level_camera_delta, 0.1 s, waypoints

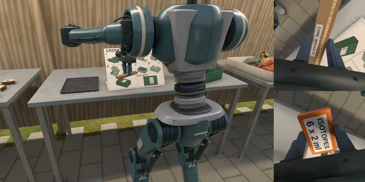R 258 319 1015, -1 100 0, -64 0 -77, 54. L -57 321 957, 0 100 -1, -72 1 69, 29. Base. Camera 475, 0 42 91, 100 -1 0

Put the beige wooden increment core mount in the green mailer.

R501500501500500500494 L501499500500500500494 B494464507
